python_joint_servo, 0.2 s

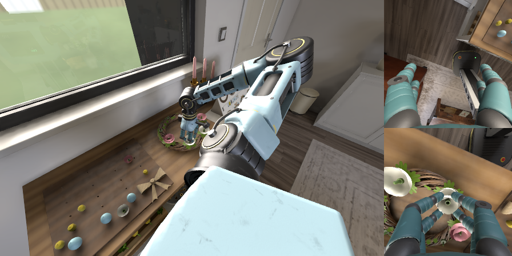R joints 44 121 -70 129 -85 60 102, 259 -463 87, 0 0 -100, 1 100 0, 12, tips 18 -15 131, 19 13 131, -19 17 130, -19 -17 130. L joints 119 81 -92 126 -70 108 -42, 345 306 283, 0 0 -100, 0 -100 0, 112, tips 19 66 131, 19 -66 131, -19 -66 131, -19 66 131. Torso joints 699. Base. Head -67 45. Camera 83 -75 582, 27 -65 -71, -92 -39 0
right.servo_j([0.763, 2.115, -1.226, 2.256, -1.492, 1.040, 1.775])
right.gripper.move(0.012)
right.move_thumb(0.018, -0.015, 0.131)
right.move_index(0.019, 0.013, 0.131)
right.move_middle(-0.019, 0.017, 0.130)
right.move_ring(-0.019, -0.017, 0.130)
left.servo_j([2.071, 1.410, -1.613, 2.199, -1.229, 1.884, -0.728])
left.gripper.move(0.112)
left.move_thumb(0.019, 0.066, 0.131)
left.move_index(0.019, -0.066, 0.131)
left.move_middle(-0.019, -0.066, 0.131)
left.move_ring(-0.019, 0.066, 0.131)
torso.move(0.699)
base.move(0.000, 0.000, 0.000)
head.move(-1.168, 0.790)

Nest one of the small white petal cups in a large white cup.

right.servo_j([0.757, 2.107, -1.234, 2.250, -1.502, 1.030, 1.778])
right.gripper.move(0.000)
right.move_thumb(0.019, -0.009, 0.129)
right.move_index(0.019, 0.005, 0.128)
right.move_middle(-0.019, 0.010, 0.128)
right.move_ring(-0.019, -0.010, 0.128)
